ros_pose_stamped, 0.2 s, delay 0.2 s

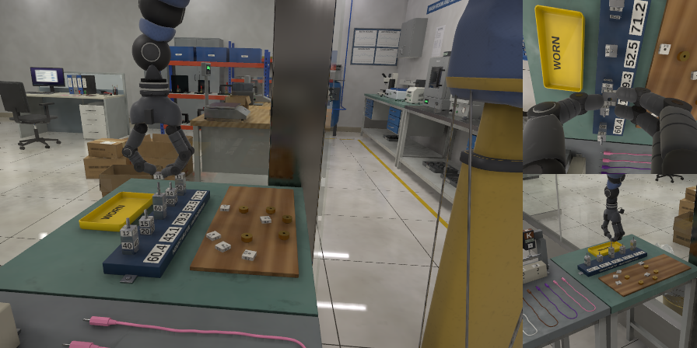R -108 -979 138, 0 0 -100, 15 99 0, 16, tips 0 -20 159, 15 19 161, -15 19 161. Base. Camera 629 -837 373, -94 12 -31, 12 99 3
pose: {position: {x: -0.1079, y: -0.9792, z: 0.1379}, orientation: {x: -0.075, y: -0.997, z: 0.001, w: 0.000}}
gripper: {position: 0.0162}
thumb: {thumb_x: 0.0000, thumb_y: -0.0202, thumb_z: 0.1592}
index: {index_x: 0.0152, index_y: 0.0186, index_z: 0.1607}
middle: {middle_x: -0.0152, middle_y: 0.0186, middle_z: 0.1607}
base: {forward: 0.0000, left: 0.0000, turn_left: 0.000}

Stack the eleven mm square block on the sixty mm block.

pose: {position: {x: -0.1073, y: -0.9831, z: 0.1362}, orientation: {x: -0.069, y: -0.998, z: 0.004, w: 0.000}}
gripper: {position: 0.0015}
thumb: {thumb_x: 0.0000, thumb_y: -0.0104, thumb_z: 0.1539}
index: {index_x: 0.0152, index_y: 0.0106, index_z: 0.1571}
middle: {middle_x: -0.0152, middle_y: 0.0106, middle_z: 0.1571}
base: {forward: 0.0000, left: 0.0001, turn_left: 0.000}
